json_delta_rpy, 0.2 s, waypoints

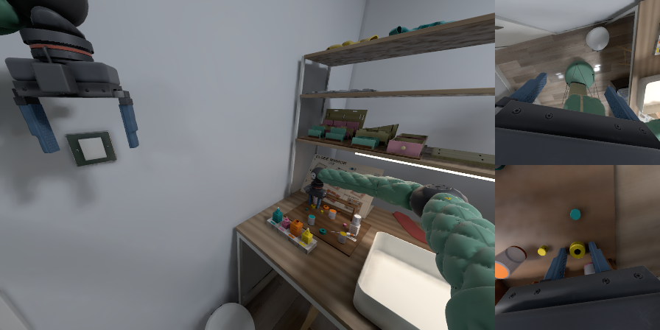R 885 -670 26, 0 0 -100, 91 41 0, 42. L 498 152 563, 0 0 -100, 0 -100 0, 110. Base. Camera 152 -28 629, 90 -26 -36, -27 -96 0

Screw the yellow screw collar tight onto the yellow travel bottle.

{"right": {"position": {"x": 0.0, "y": 0.0, "z": -4.0}, "rotation": {"roll": 0.0, "pitch": -0.1, "yaw": 0.0}}, "left": {"position": {"x": -0.4, "y": 0.2, "z": 0.3}, "rotation": {"roll": -0.1, "pitch": -0.1, "yaw": 0.0}}, "base": {"forward": 0.4, "left": 0.0, "turn_left": 0.0}}
